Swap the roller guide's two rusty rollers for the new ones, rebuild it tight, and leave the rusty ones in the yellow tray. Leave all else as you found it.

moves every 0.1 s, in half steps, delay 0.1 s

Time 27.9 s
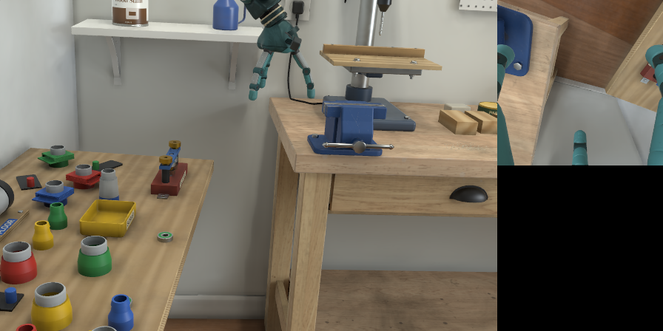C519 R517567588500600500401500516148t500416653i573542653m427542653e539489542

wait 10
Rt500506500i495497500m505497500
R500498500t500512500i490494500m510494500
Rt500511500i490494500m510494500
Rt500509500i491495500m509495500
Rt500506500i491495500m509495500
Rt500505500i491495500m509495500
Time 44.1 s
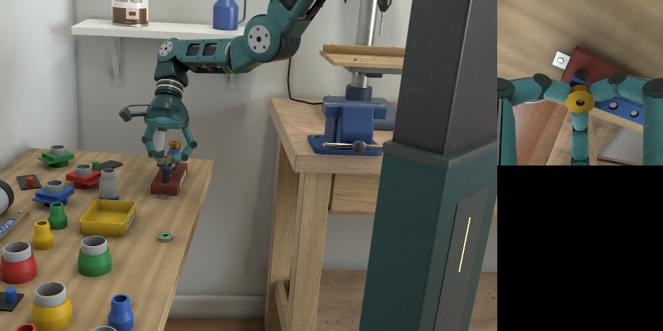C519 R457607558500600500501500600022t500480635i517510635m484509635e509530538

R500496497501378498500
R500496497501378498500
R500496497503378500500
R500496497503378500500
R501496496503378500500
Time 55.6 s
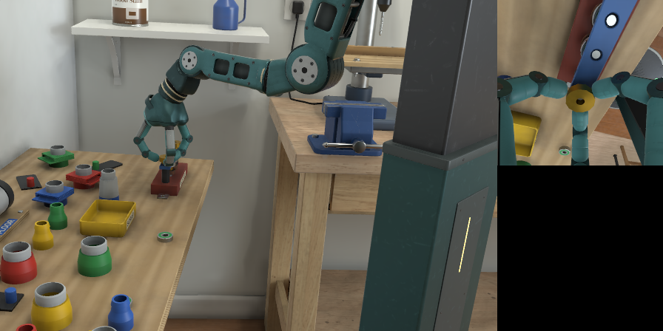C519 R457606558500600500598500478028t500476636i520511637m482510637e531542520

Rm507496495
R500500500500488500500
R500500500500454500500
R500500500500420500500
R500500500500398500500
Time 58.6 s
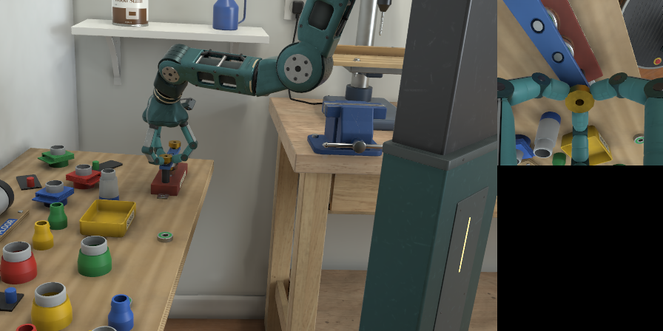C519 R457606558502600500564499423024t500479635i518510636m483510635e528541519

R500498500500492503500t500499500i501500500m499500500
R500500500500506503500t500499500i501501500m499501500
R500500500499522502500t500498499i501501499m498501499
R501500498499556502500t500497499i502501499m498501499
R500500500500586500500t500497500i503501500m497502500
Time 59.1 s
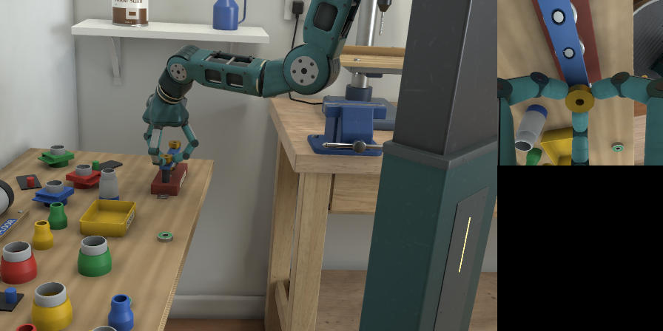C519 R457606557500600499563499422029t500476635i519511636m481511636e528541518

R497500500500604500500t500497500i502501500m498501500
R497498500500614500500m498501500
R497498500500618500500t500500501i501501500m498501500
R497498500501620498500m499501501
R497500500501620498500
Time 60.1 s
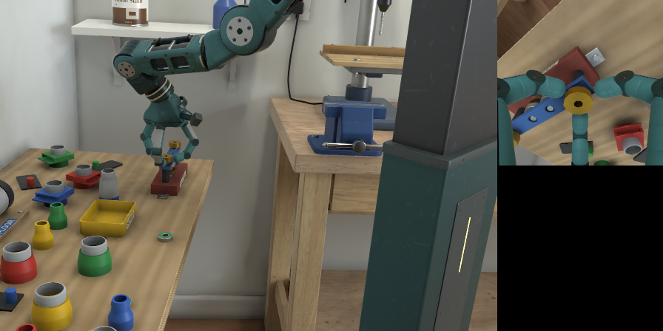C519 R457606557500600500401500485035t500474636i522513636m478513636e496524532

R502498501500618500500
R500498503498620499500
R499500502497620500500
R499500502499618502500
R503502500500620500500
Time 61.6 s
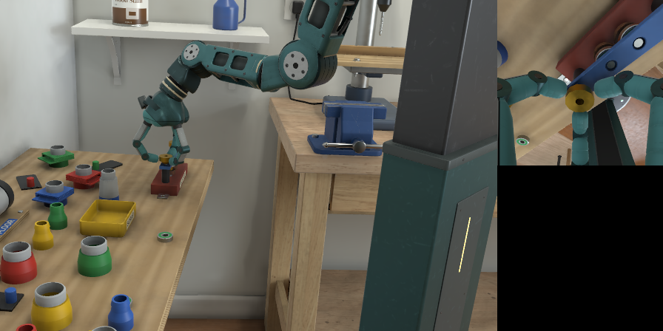C519 R457605558500600500600500504030t500477637i521512636m480512637e530541521

R498500499502538501500t500498500i496498501m504497500
R500502500500510500500t500499499i499500499m501499499
Rt500502498i495497497m504498497
Rt500507496i492495494m508495494
R500500500500478500500t500504498i495497497m505497497
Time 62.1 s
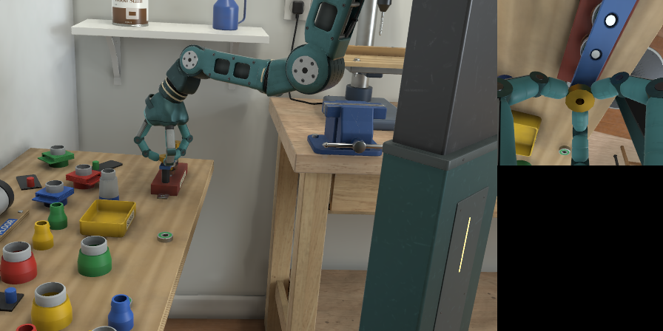C519 R457605558500600500598500478026t500478636i518511636m482510636e531542520

R500500500498440499500t500504498i494497496m506497496
R500500500498408499500m506496496
R500500500500392500500i493496496m507496496
R500498500500384500500t500505497i492496495m508496495
R500498500500380500500t500506497i491495495m509495495
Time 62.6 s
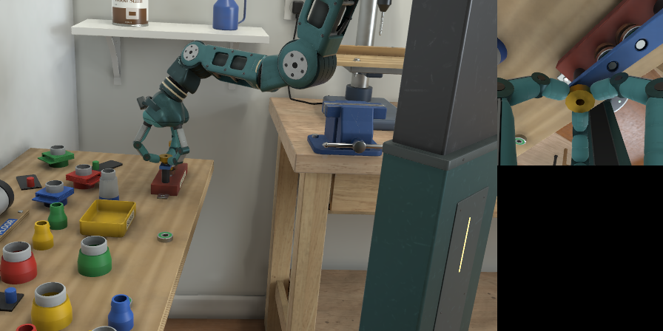C519 R457606558500600500589499546025t500479636i518511636m483510635e524539528

R498500499500378500500i491495494
R498498499498378499500
R498498499498380499500
R498498499498380499500m509495494
R498498499498380499500
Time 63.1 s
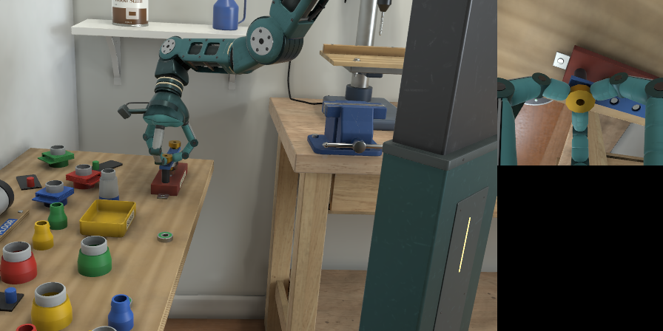C519 R457606558500600500499500600024t500479635i518510635m483510636e507528539

R498498499500378500500
R500498497500378500500
R500498497501378498500
R500498497501380498500
R500500497502378501500
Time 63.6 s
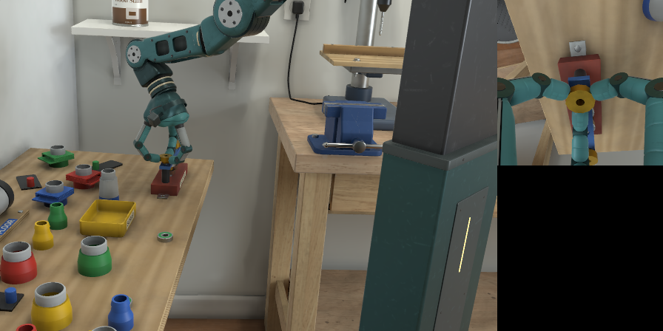C519 R457605558500600499410501544024t500479636i518510635m483510636e494520538

R500500497502378501500
R500498497503378502500
R500498497503378502500
R501500498503378502500
R501500498503378502500
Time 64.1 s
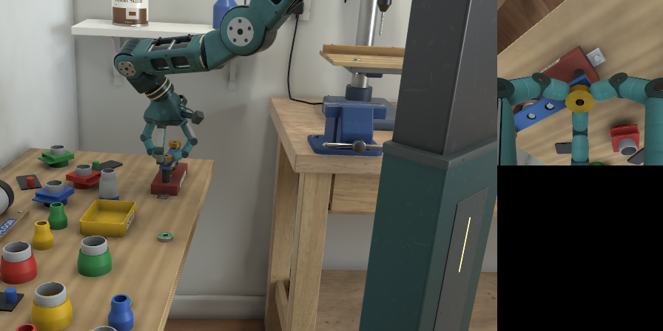C519 R457605558500600498420499440024t500479636i518510635m483510636e504531525

R502498497503378502500
R501498498503376502500
R501498498503376502500
R501498498502380504500
R501498498502388504500
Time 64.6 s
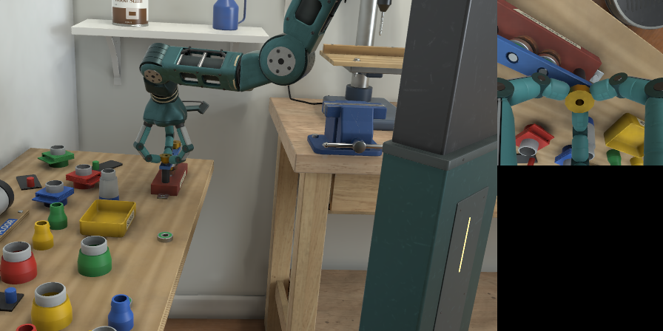C519 R457605558501600499508499400024t500479636i518510635m483510635e520539520

R501498498502396504500i492496496m508496495
R500498500502430504500t500503498i496498498m504498498
Rt500499500i499500500m500500501
R500498500500500503500i501500500m499501500
R500500500502510501500t500498500i501501500m499501500
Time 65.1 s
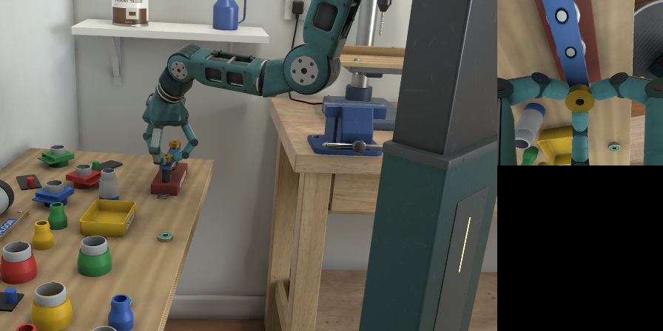C519 R457605557500600500572500430026t500478636i518511636m482510636e529542518

R500500500500536500500t500498500i502501499m498501499
R500500500500574500500t500497499i503502499m497502499
R500500500500600500500t500497500
R497498500500612500500i501501500m499501500
R497498500500616500500t500500501i501500501m498501501
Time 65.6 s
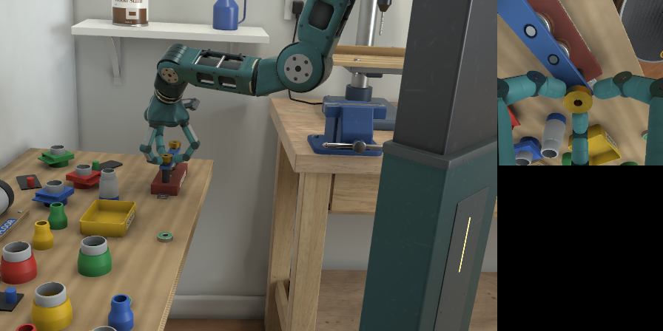C519 R457605557500600499532499405033t500474635i521512635m479512635e524540519

R497500500501618498500
R497500500501618498500
R497498500500620500500i501500500
R500498500498620499500
R500498500500618497500
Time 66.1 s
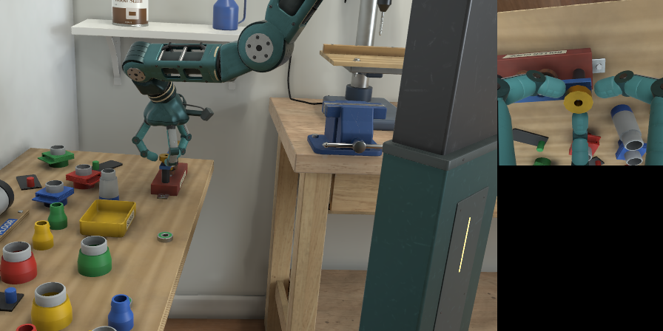C519 R457605557499600500423499436035t500474636i522513636m478513636e502530526

R499500502500618497500
R500500503500618500500
R500498503500620500500
R502498501500620500500
R502498501500618500500
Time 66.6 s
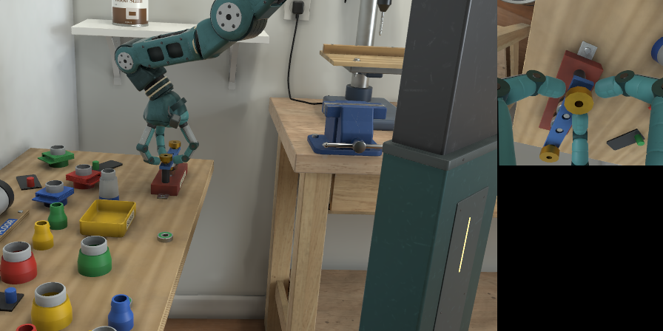C519 R457605557500600500408500539035t500474636i523513636m478513636e495520538

R502502501500618500500
R502500501500620500500
R503500500500618500500
R501500498499618502500
R501500498499620502500
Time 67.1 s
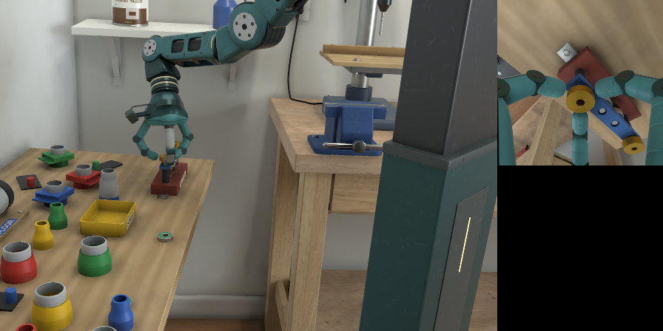C519 R457605558501600501481500598035t500474636i523513636m478513636e505527539

R503500500500618500500
R503500500502618501500
R501502498502618501500
R501502498500620500500
R501500498500614500500t500505500i496498500m504498500
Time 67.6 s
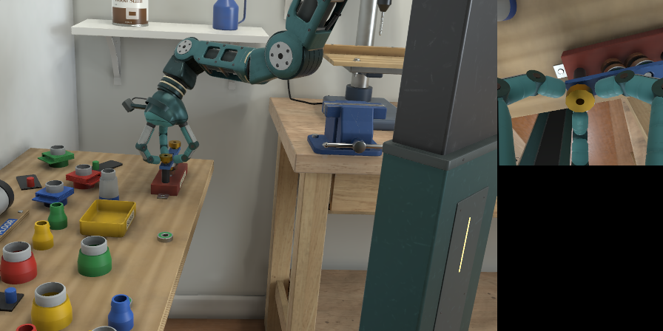C519 R457605558501600500579499561035t500474636i523513636m478513636e523538529

R500500500502608501500
R498500499502594501500m504498500
R498500499502558501500t500499500i496498500m504498500
Ri500500501m504498500
R500500500500504500500t500502498i497498498m503498498
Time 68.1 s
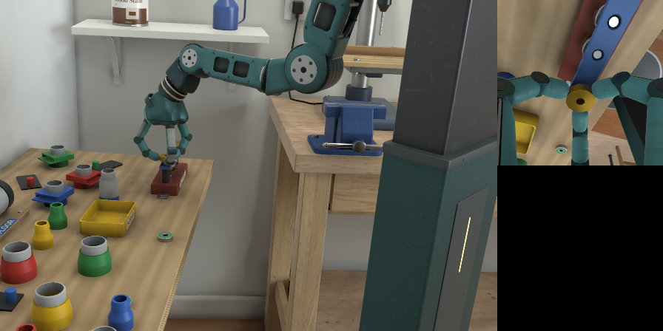C519 R457605558500600500598500478027t500477637i519511637m482511637e531542520

Rt500506497i493496495m506496495
hold
R500500500500492500500t500504498
R500500500500458500500
R500500500500422500500
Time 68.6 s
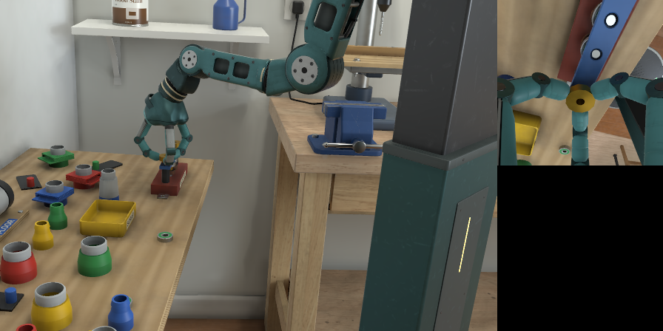C519 R457605557500600500599500483025t500479636i518511636m483510635e530541521

R500500500500398500500t500504498m506497497
R500500500500386500500t500505497i492496496m507496496
R499500502500380500500t500506497i491495495m508496495
R499500502498380499500m508495495
R497500500498380499500
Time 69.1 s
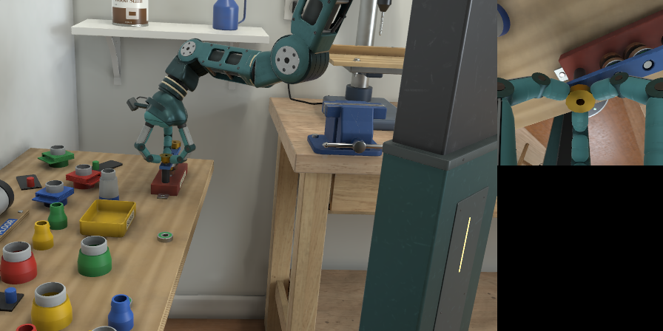C519 R457605558500600501577500564024t500479635i518511635m483510635e523538529

R498500499498378499500
R498500499498378499500
R498500499500380497500
R498500499500380497500
R498500499500378497500
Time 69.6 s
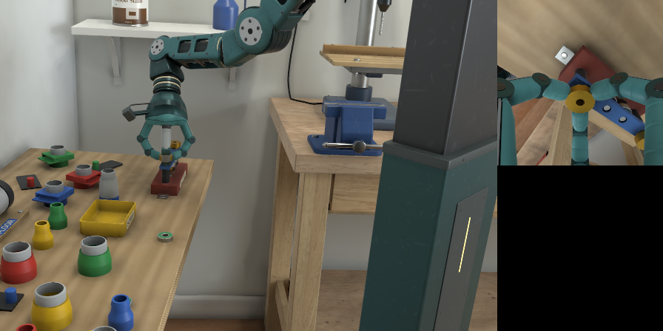C519 R457605558500600499466501594024t500479635i518510635m483510635e501524541

R498500499500378500500
R500500497500378500500
R500500497500378500500
R500500497502378501500
R500500497503378502500
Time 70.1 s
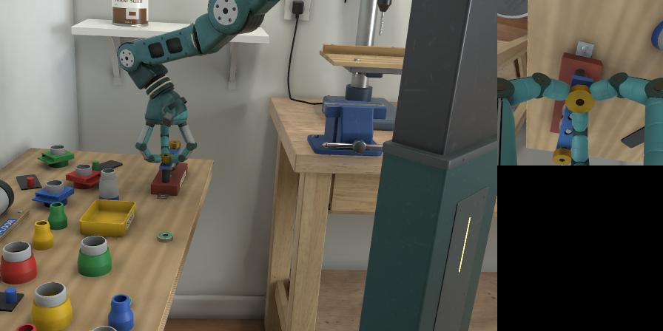C519 R457605558501600498401501512024t500479636i518510635m483510635e494522534

R500500497503378502500
R501500498503378502500
R501500498503378502500
R501500498503378502500
R501500498503378502500t500506496i491496495
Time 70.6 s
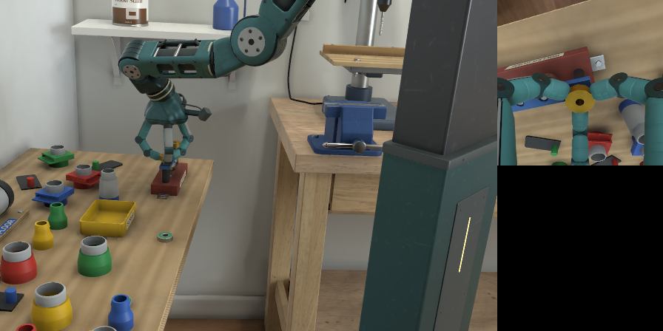C519 R457605558501600498445499417024t500479636i518510635m483510635e510534523

R501500498503378502500i491497495
R501500498502378504500i491497495
R502498501502384504500i491497495
R502498501502392504500i491497495
R500498500502410504500i491497495
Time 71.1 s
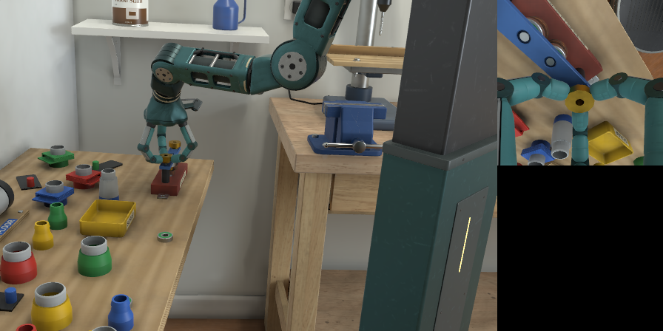C519 R457605557501600498539498408024t500479635i518510635m483510635e525540519

R499498502504448505500i491497495
R499498502502482504500i491497495m508496495
Ri491497495m508496495
Ri491497495m508496495
R500498500i491497495m508496495
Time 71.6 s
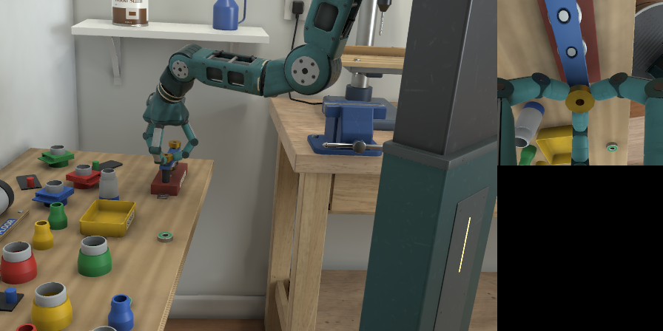C519 R457605558500600500573500432024t500479635i518510635m483510635e530542518

R500492500i491497495
R500484500i491497495
R500470500i491497495
R499462494500498500500i491497495
R499464482500496500500i491497495
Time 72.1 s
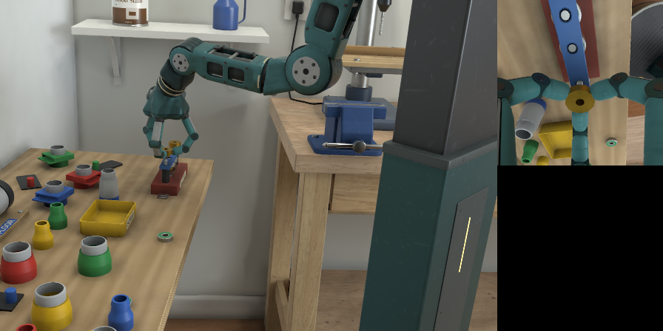C519 R457600558500600500573500432024t500479635i518510635m483510635e530542518

R499472460500494500500i491497495
R497484429500486500500i491497495
R497498409501480498500i491497495
R497514412500480500500i491497495
R499530433498486499500i491497495
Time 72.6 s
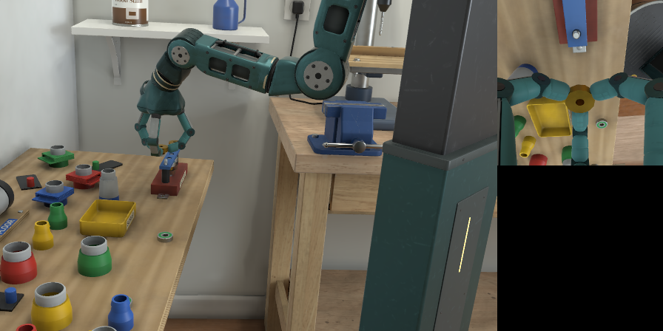C519 R456597539500600501582501442024t500479635i518510635m483510635e535543513

R500548466498492499500i491497495
R499564492i490497495
R499578502i490497495
R499580502i490497495
R500570500i490497495
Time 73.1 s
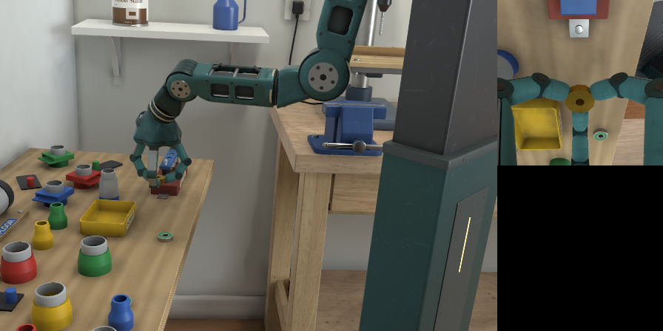C519 R456614535501600500584499445024t500479635i518510636m483510635e534543513

R500554500i490498495m508496496
R501534498i490498495m508496496
R500518500t500504498i493498497m506497497
R499508502t500501499i498499499m502499499
Rt500499500i501500500m499500500
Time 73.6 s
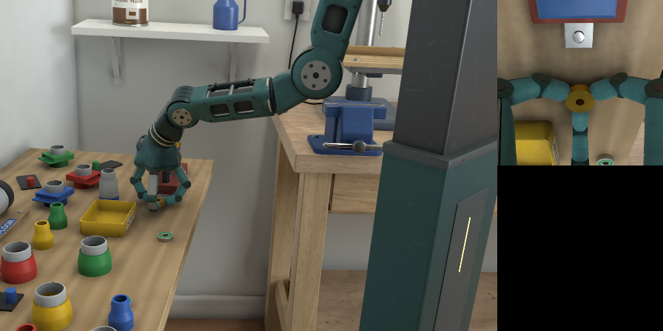C519 R456623535500600500584500445025t500479635i518510636m483510636e531542514

R500500500t500498500
Rt500498500i501501500m498501500
Rt500498500i502501500
Rt500496499i504502499m496502499
Rt500497500
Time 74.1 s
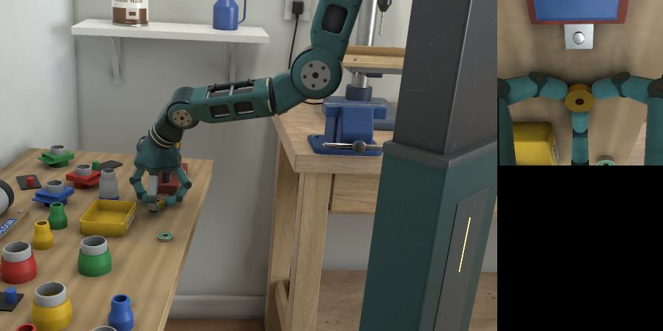C519 R456623535500600500584500445030t500476635i520512636m481511636e531542514

Ri503501500m497502500
R500496500t500499501m498501501
R500484500
R500466500t500500501m499501501
R500440500
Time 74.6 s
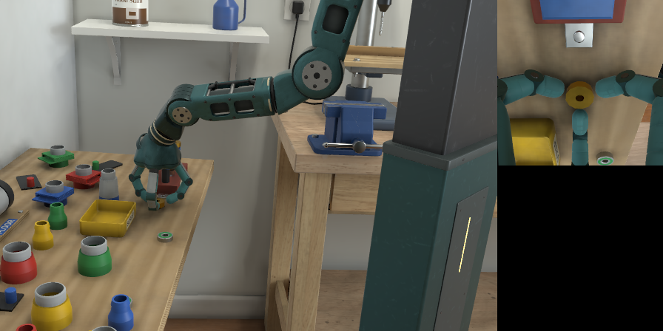C519 R456620535500600500584500445037t500473636i523513636m477513636e533542513

R500418500
R501404498
R501408508500506500500
R502432541500524500500
R502462576498544499500
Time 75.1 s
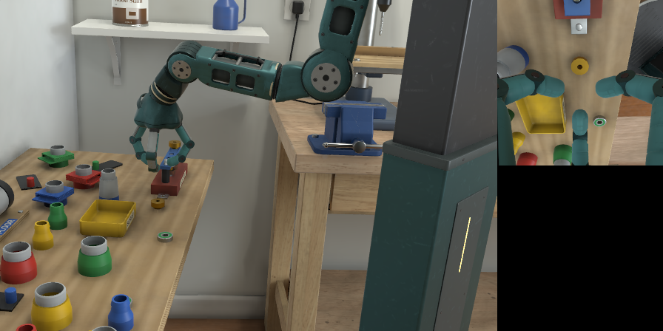C519 R456598538499600500579501439037t500473636i523513636m477513636e535543513

R502484606498562499500
R502496623501572498500
R505500630501574498500
R504500627501572498500
R505500620503568500500
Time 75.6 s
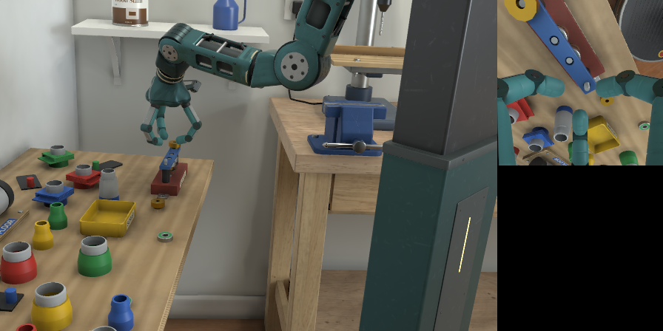C519 R458596569500600499528499404037t500473636i523513636m477513636e522539523

R504502604503562500500
R502508578503550500500
R501510550501534498500
R501506523501516498500
R501502506502506501500
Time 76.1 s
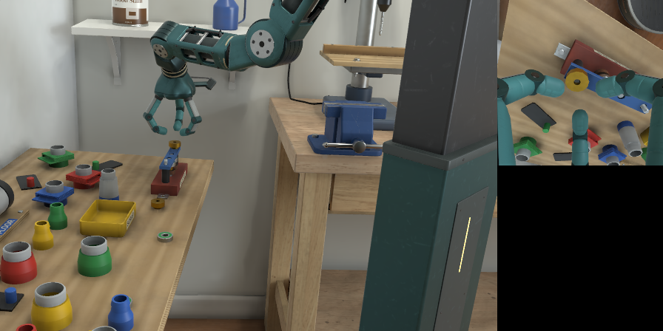C519 R458597588500600499489500401037t500473636i523513636m477513636e511532534

R501500498502500501500
hold
hold
hold
hold
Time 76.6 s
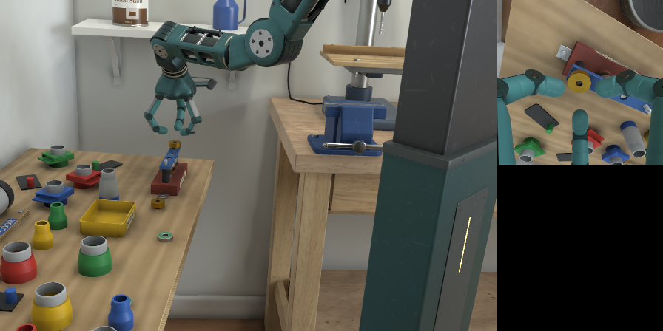C519 R458597588500600500489500401037t500473636i523513636m477513636e511533534

R498502499
hold
hold
hold
R500498500
Re500508500
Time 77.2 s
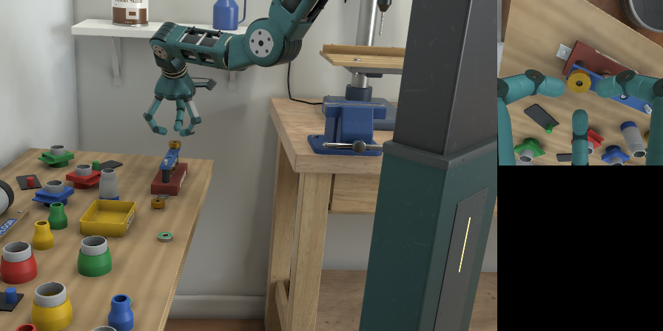C519 R458597587500600500489500401037t500473636i523513636m477513636e511532534

Re500520500
R500500500e500530500
Re500534500
Re500536500
Re499536502
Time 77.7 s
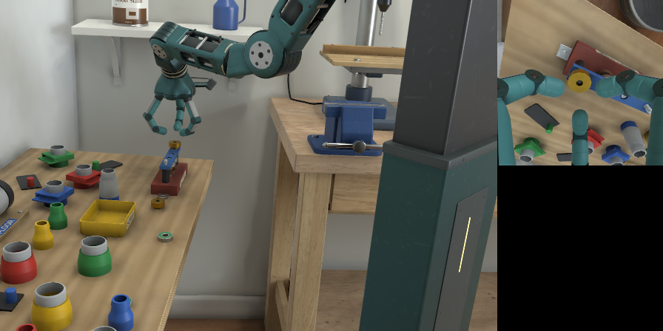C519 R458597587500600500489500401037t500473636i523513636m477513636e512540534

Re499532502
R500500500e496526502
Re496516502
hold
hold
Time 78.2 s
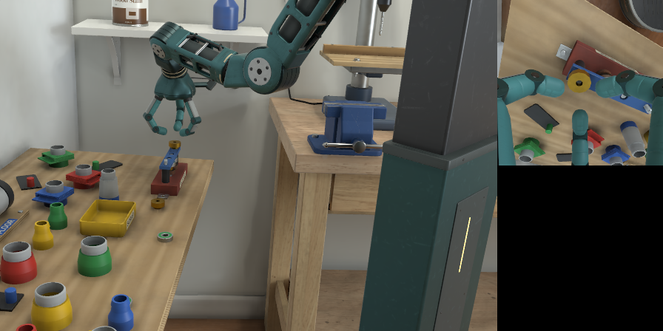C519 R458597587500600500489500401037t500473636i523513636m477513636e511546534

hold
hold
R500508500500534500500
R499516502500568500500
R499520502500582500500
R499520502500584500500
